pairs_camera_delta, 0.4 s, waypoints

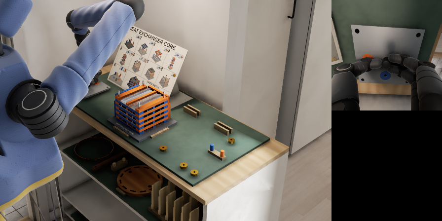R -380 -121 2519, 0 85 52, -75 34 -56, 12, tips 0 -22 159, 15 13 160, -15 12 160. Camera 1247, 0 -85 -52

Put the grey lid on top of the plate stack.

position x=+0 y=-3 z=-1 rotation rx=+0.0 ry=+0.0 rz=+0.0 grip=-12 thumb thumb_x=+0 thumb_y=+5 thumb_z=-2 index index_x=+0 index_y=-5 index_z=-2 middle middle_x=+0 middle_y=-4 middle_z=-2
